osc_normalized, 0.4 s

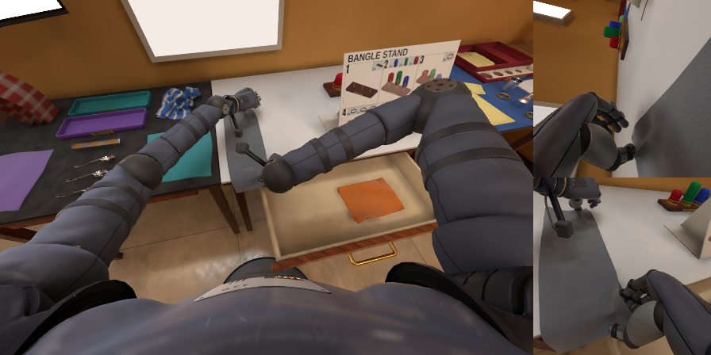R 442 -13 806, 14 36 -92, 85 -52 -7, 25, tips 15 27 124, 21 67 125, 4 67 125, -12 67 121, -28 69 109. L 788 32 811, 69 2 -72, -32 91 -28, 25, tips 15 -27 124, 21 -67 125, 4 -67 125, -13 -68 121, -28 -69 109. Base. Head -3 58. Camera 119 -4 1303, 53 -3 -85, -5 -100 0

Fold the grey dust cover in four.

[-0.010, -0.118, -0.004, 0.000, 0.000, 0.000, 0.48, 0.000, 0.000, 0.000, 0.000, 0.000, 0.000, 0.000, 0.000, 0.000, 0.000, 0.000, 0.000, 0.000, 0.000, 0.000, -0.009, 0.007, 0.097, 0.001, 0.014, 0.000, 0.48, 0.000, 0.000, 0.000, 0.000, 0.000, 0.000, 0.000, 0.000, 0.000, 0.000, 0.000, 0.000, 0.000, 0.000, 0.000, 0.000, 0.000, 0.000, 0.000, 0.000]
